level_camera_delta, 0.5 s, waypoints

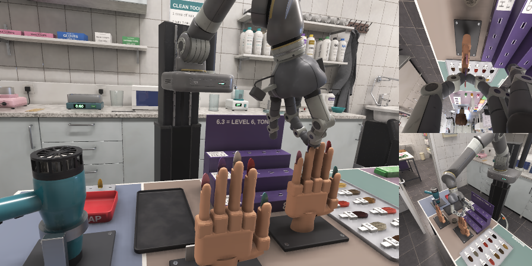R 246 106 473, 40 91 8, -24 2 97, 0, tips 0 -11 175, 30 100 174, 0 10 178, -30 95 176. Camera 342, 1 22 97, 100 -5 0

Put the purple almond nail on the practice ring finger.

R500500500500500499514t500491500i500514491m500507500r500518490
